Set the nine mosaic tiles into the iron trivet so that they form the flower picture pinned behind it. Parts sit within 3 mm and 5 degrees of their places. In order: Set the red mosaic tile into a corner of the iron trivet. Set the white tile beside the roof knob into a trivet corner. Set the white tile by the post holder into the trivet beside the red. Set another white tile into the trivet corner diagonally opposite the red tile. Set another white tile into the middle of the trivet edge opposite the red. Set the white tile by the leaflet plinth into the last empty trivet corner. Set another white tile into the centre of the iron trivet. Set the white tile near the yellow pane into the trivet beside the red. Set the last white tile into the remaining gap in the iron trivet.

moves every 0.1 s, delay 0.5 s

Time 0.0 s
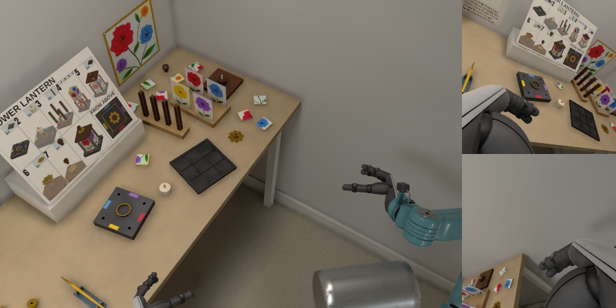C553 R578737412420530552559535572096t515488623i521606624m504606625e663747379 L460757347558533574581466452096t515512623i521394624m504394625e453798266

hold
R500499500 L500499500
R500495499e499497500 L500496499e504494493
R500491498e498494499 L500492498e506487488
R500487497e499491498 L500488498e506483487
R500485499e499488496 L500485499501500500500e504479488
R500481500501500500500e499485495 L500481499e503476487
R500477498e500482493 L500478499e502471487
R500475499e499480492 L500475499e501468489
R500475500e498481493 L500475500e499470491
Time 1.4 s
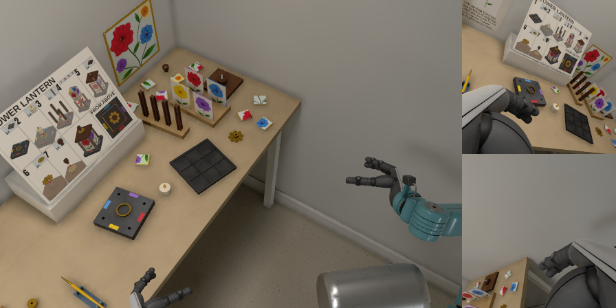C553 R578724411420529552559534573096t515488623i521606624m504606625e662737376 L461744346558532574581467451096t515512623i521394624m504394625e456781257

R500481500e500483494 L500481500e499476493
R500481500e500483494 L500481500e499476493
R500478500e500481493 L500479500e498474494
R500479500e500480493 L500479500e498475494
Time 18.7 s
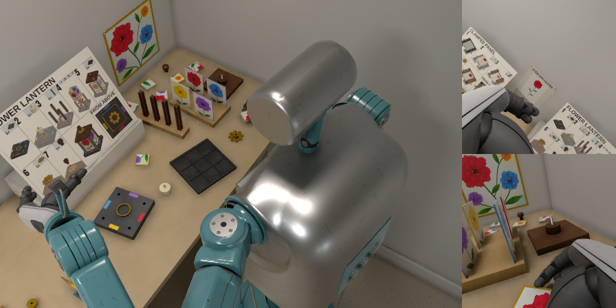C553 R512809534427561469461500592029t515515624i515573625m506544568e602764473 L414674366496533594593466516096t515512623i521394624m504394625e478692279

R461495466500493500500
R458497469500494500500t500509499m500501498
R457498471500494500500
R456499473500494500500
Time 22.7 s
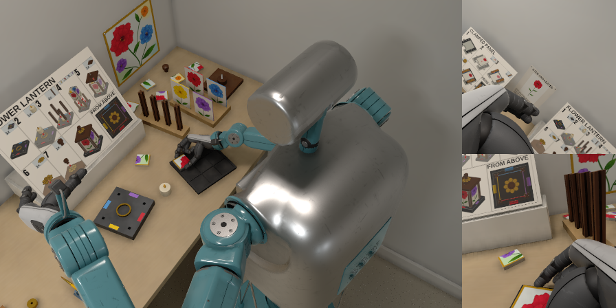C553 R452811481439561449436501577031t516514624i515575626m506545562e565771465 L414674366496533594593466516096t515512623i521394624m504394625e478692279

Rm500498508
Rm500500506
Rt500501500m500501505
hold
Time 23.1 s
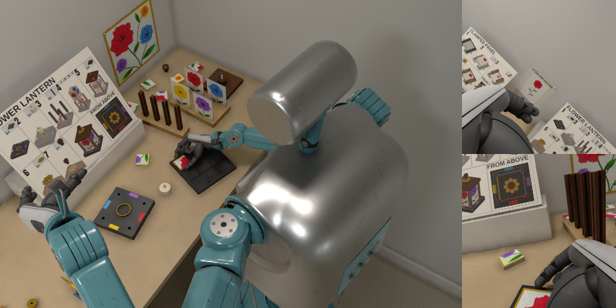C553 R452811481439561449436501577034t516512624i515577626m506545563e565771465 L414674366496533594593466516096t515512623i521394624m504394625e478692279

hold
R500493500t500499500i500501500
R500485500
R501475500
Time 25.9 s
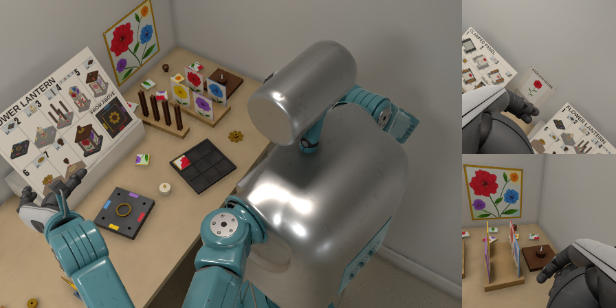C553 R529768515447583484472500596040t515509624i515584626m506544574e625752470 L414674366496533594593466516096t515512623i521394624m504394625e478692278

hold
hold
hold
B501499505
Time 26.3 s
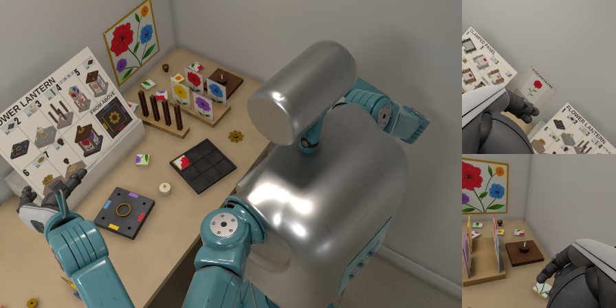C553 R536767518450585487475500597040t515509624i515584626m506544574e628751469 L414674366496533594593466516096t515512623i521394624m504394625e478692278

B504496515
B508494526
B511492536
B513490545
B516488554
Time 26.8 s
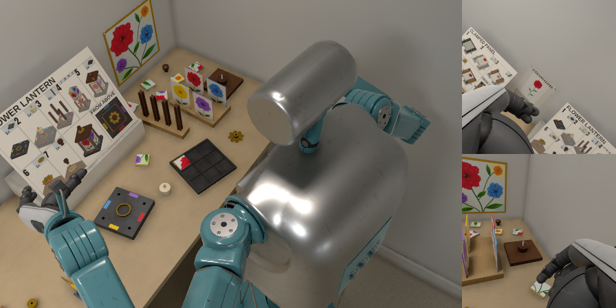C553 R534767518450586486474500597040t515509624i515584626m506544574e628751469 L414674364495533594593466517096t515512623i521394624m504394625e479692278

B518486561
B520485567
B522484571
B523484574
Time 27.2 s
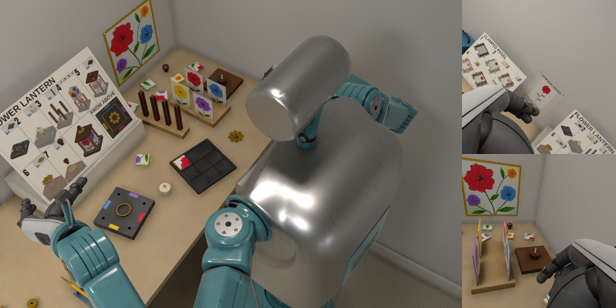C553 R520768522452586481465500594040t515509624i515584626m506544574e618751483 L416674357486533593590466526096t515512623i521394624m504394625e490692277

B523484576
B523483576
B522483575
B521484572
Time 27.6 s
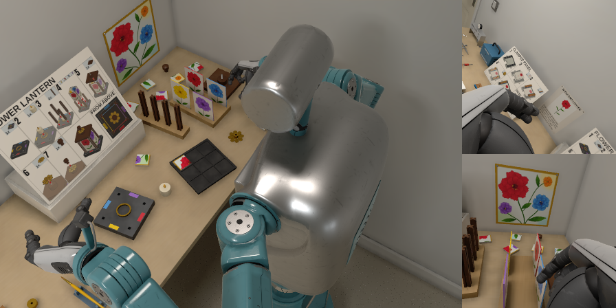C553 R491768525457586472446500584040t515509624i515584626m506544574e594751507 L423674342467533588583466544096t515512623i521394624m504394625e511692279

B520486567
B519487562
B517488555
B514489547
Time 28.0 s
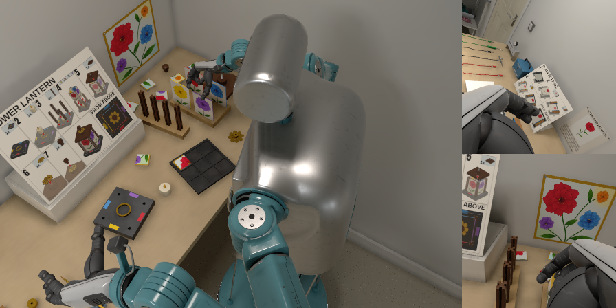C553 R457768520465586462428500569040t515509624i515584626m506544574e561751527 L434674327447533578570466562096t515512623i521394624m504394625e535692287

B511491538
B508493528
B505496518
hold
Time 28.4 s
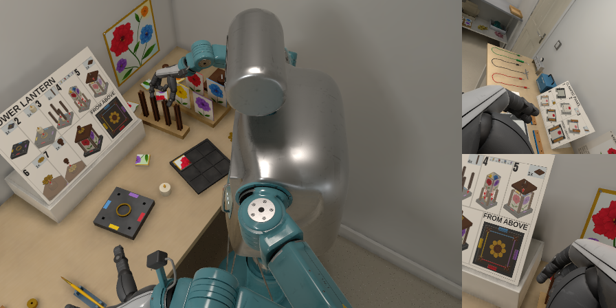C553 R428768509473586456415501552040t515509624i515584626m506544574e531751538 L447674315431533565555466576096t515512623i521394624m504394625e552692296

hold
hold
hold
hold
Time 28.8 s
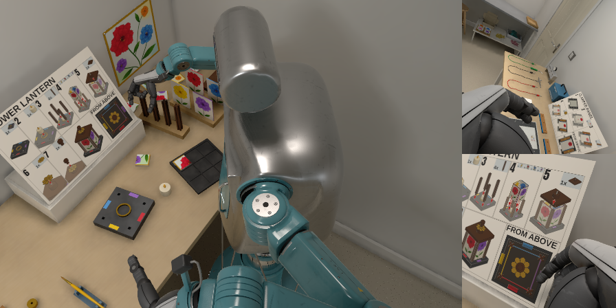C553 R418768504477586454411501545040t515509624i515584626m506544574e517751541 L452674312427533559549466580096t515512623i521394624m504394625e560692302

hold
hold
R502496504
R503492511501502499500
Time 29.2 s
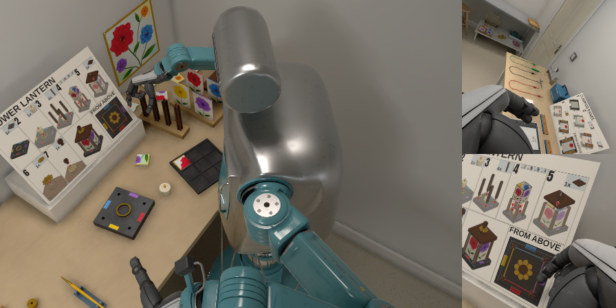C553 R419768504477586454411500546040t515509624i515584626m506544574e517751541 L452674312427533559550466580096t515512623i521394624m504394625e560692302

R506492521503503499500
R510495531504504498500
R514497542504506497500
R516498550505508497500
R517499553506508496500
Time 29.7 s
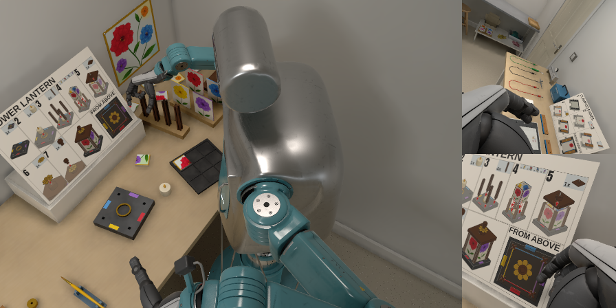C553 R419766505477586454411501546040t515509624i515584626m506544574e517750541 L452674312427533559550466580096t515512623i521394624m504394625e560692302

R516500553506508496500
R516501553506508496500
R517502553506508496500
R517503553505508495500
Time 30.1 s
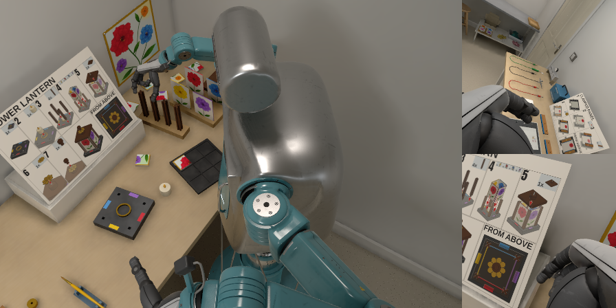C553 R424764521476589461415500553040t515509624i515584626m506544574e525747542 L452674312427533559550466580096t515512623i521394624m504394625e560692302

R516504553505508495500e506491504
R515506553506508495500e505492504
R516509552506508495500e502493504
R516513551505508495500e501495503
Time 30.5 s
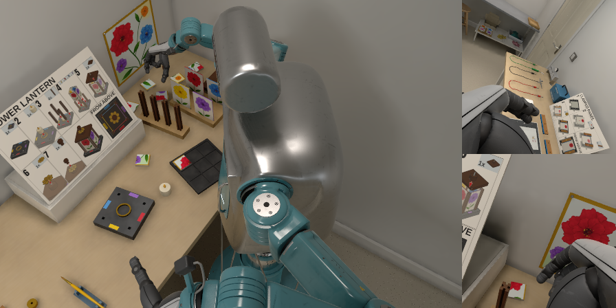C553 R432765547477593472423500564040t515509624i515584626m506544574e531744542 L452674312427533559550466580096t515512623i521394624m504394625e560692302

R515519549504507496500e499496503
R512530541504506496500
R509541531504505497500
R505542518
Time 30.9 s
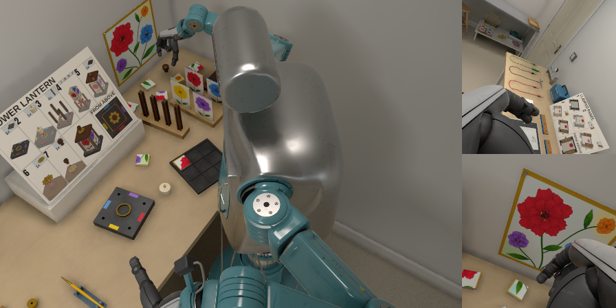C553 R438767568481596481430500571040t515509624i515584626m506544574e533741544 L452674312427533559550466580096t515512623i521394624m504394625e560692302

R502538507501501499500
R500529501
R500521500
R500512499
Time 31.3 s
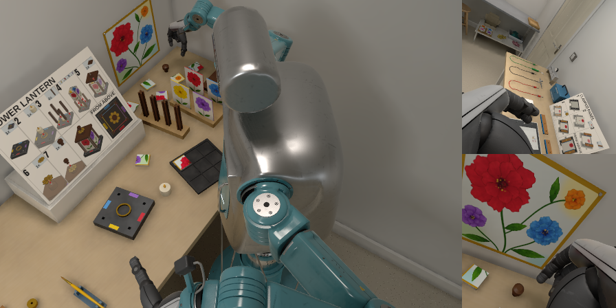C553 R444777588486598487437501578040t515509624i515584626m506544574e532741544 L452674312427533559550466580096t515512623i521394624m504394625e560692302

R500506499
hold
R500501500
hold
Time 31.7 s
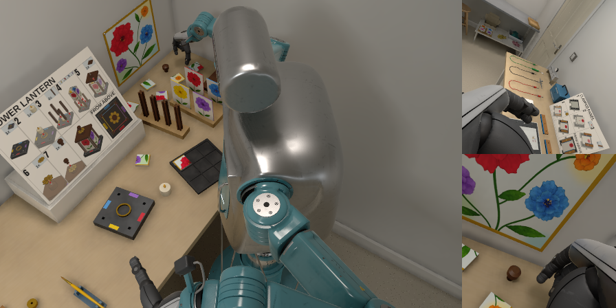C553 R445792591487599489438501579040t515509624i515584626m506544574e530745542 L452674312427533559550466580096t515512623i521394624m504394625e560692302

hold
R497506499
R494513497
R490521495500501501500
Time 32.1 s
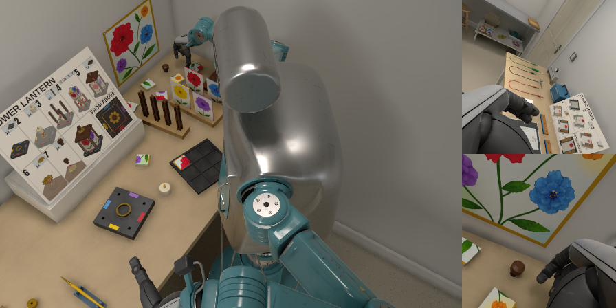C553 R445795591487599489438500579040t515509624i515584626m506544574e530745541 L452674312427533559550466580096t515512623i521394624m504394625e560692302

R489526493
R490528494
R492527495
R495522497
R498515499
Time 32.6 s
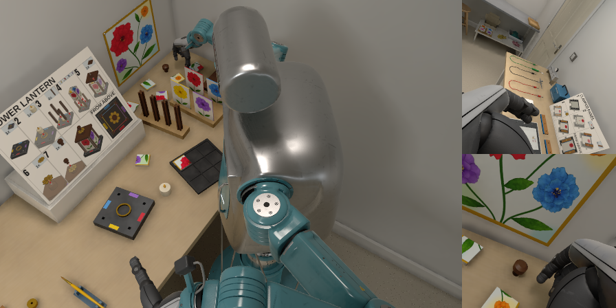C553 R443799590487598489438500579040t515509624i515584626m506544574e528748540 L452674312427533559550466580096t515512623i521394624m504394625e560692302

R500509500
R501506500
R500503500
hold
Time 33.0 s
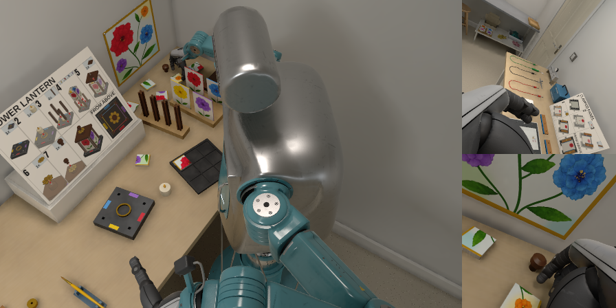C553 R439810588486598489439500579040t515509624i515584626m506544574e523752538 L452674312427533559550466580096t515512623i521394624m504394625e560692302

hold
Rt500503500i500498500
R501502500500500501500t500505500i500496500
hold
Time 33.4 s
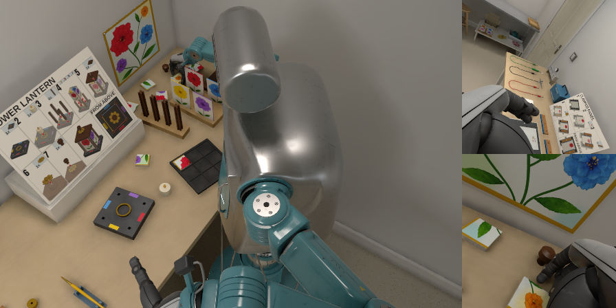C553 R439814588486598489439500579040t515509624i515584626m506544574e522753537 L452674312427533559550466580096t515512623i521394624m504394625e560692302

R501502500500500499500i500496500
R500502501501500499500t500505500i500495500
Rt500504500
Rt500504500i500495500
Ri500494500
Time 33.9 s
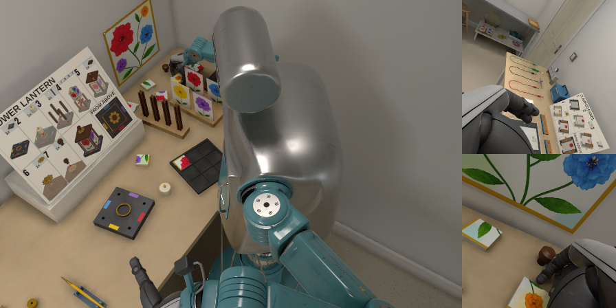C553 R439814588485598489439500579038t515510624i515581626m506544574e523753537 L453674312427533559550466580096t515512623i521394624m504394625e560692302

Rt500505500i500494500
R500501500i500493500
R500495500t500502500i501497499
R499487501t500506500i501493499m500500499
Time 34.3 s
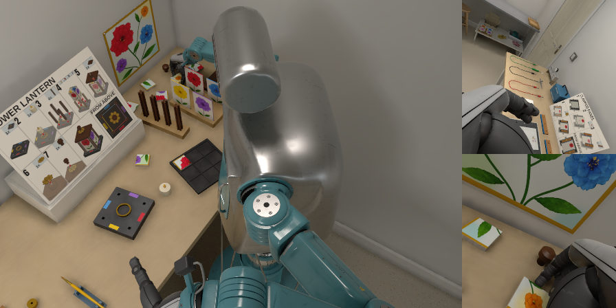C553 R439814588486598490439500579033t515512624i515577626m506544574e522753537 L453674312427533559550466580096t515512623i521394624m504394625e560692302

R497475502t500509499i501491498m500500497
R497466502e505486511
R495455502t501510499m500500497
R493448502499499500500m500500497
R492445502499498500500m500500497
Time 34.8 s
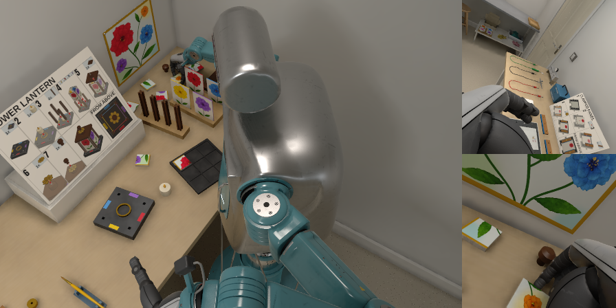C553 R439811588486598490439499579030t515513625i515573626m506544574e523752538 L452674312427533559550466580096t515512623i521394624m504394625e560692302

R492445499500496500500m500500497
R493446494500492500500
R494447488500489500500t500509499m500500497
R496453479500484499500
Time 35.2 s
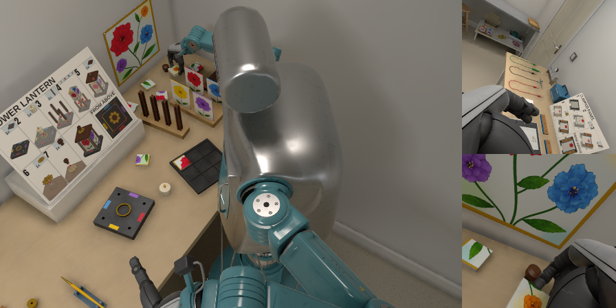C553 R437793589486598490438500579029t515514624i515572625m506544570e524746543 L452674312427533559550466580096t515512623i521394624m504394625e560692302

R499460470500479499500m500500497
R504470463500476500500
R508479458499475500500
R510486455499474500500t501509499m500501498e511500497
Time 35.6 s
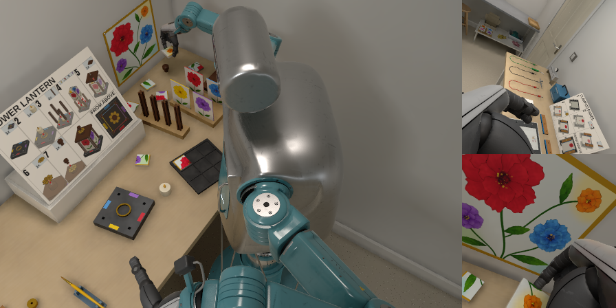C553 R434772587486598488432499573029t515514624i515572625m506544567e523738548 L452674312427533559550466580096t515512623i521394624m504394625e560692302

R512491454499474500500
R514495454499474499500
R515498453499474499500
R515500452499475500500
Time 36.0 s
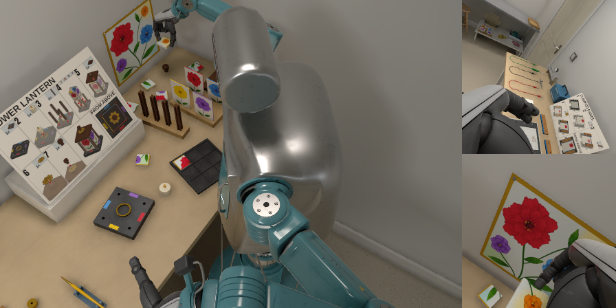C553 R435756573491599486413499549029t515514624i515573625m506544564e525736549 L452674312427533559550466580096t515512623i521394624m504394625e560692302

R517503452499476500500
R518506453499476500500
R519509453499476499500
R520513453499477499500
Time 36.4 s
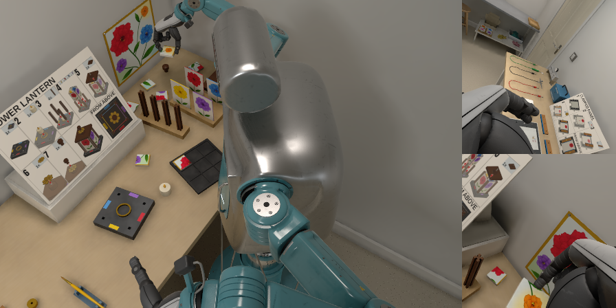C553 R441752553498599484401500512029t516514624i515573625m506545562e529737547 L452674312427533559550466580096t515512623i521394624m504394625e560692302

R521517454499479500500
R522522456499481500500e516507487
R523528459499483500500e518506485
R522536465499486500500
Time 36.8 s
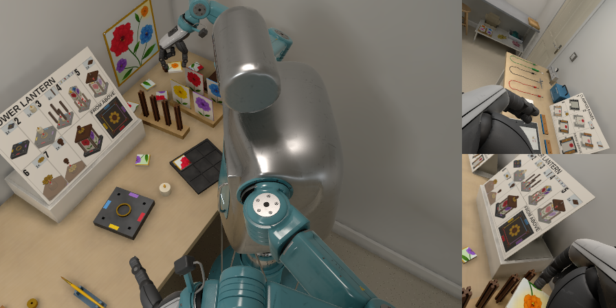C553 R450754531504599484404500472029t516514624i515573625m506545562e533740544 L452674312427533559549466580096t515512623i521394624m504394625e560692302

R520542471499489500500
R517547478500493500500
R514549485500496500500
R510544491
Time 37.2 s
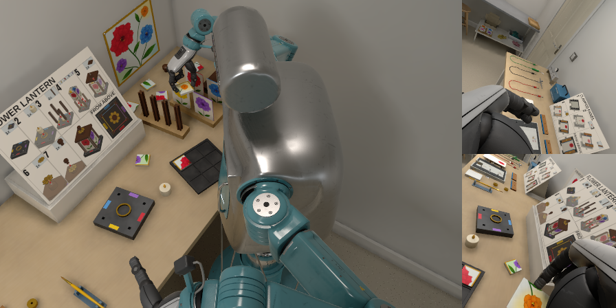C553 R458762514509599486415500448029t516514624i515573625m506545562e540743539 L452674312427533559549466580096t515512623i521394624m504394625e560692302

R507537495
R504527497
R503519498
R501511499
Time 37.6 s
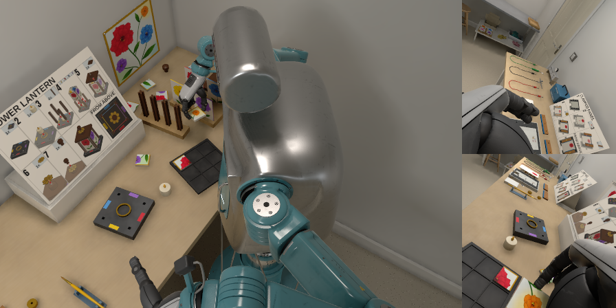C553 R467781502511599487423500436029t516514624i515573625m506545562e549747529 L452674312427533559550466580096t515512623i521394624m504394625e560692302

R500505499
R500502500
hold
hold
